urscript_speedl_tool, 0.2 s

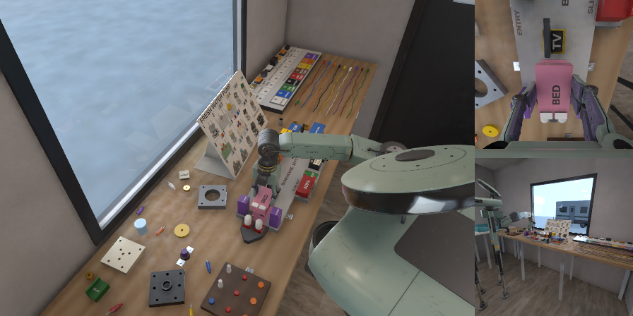R 94 923 785, 0 100 0, 89 0 -45, 57. Base. Camera 1814, 0 69 73, 100 0 0

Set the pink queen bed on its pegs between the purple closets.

speedl(in_tool([-0.003, 0.006, 0.115, 0.00, 0.00, 0.00]), a=5)
rq_move(150)
set_base([0.000, 0.000, 0.00])
